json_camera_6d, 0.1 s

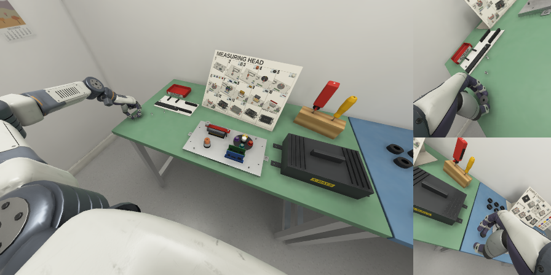R 554 163 283, 0 65 76, 57 -62 54, 28, tips 15 26 125, 24 68 125, 7 68 125, -10 40 66, -21 40 60. L -391 -120 754, 0 66 75, -72 52 -46, 17, tips 15 -30 124, 24 -61 126, 6 -62 125, -10 -40 64, -21 -39 57. Base. Head 23 49. Camera 508, 0 -66 -76
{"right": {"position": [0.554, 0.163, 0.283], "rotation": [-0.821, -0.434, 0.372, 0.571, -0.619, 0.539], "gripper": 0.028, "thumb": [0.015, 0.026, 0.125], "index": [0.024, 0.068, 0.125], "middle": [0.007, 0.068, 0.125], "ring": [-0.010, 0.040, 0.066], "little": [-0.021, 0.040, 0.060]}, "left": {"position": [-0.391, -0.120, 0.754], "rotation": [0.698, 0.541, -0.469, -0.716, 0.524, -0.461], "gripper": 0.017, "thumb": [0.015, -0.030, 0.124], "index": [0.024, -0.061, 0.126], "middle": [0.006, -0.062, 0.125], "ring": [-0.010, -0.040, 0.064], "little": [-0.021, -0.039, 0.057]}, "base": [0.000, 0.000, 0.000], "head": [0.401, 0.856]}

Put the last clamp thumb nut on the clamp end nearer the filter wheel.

{"right": {"position": [0.554, 0.164, 0.283], "rotation": [-0.821, -0.434, 0.372, 0.571, -0.619, 0.539], "gripper": 0.028, "thumb": [0.015, 0.026, 0.125], "index": [0.024, 0.068, 0.125], "middle": [0.007, 0.068, 0.125], "ring": [-0.010, 0.040, 0.066], "little": [-0.021, 0.040, 0.060]}, "left": {"position": [-0.391, -0.126, 0.748], "rotation": [0.698, 0.541, -0.469, -0.716, 0.525, -0.461], "gripper": 0.002, "thumb": [0.016, -0.040, 0.122], "index": [0.023, -0.055, 0.124], "middle": [0.006, -0.058, 0.124], "ring": [-0.010, -0.040, 0.061], "little": [-0.020, -0.039, 0.055]}, "base": [0.000, 0.000, 0.000], "head": [0.398, 0.856]}
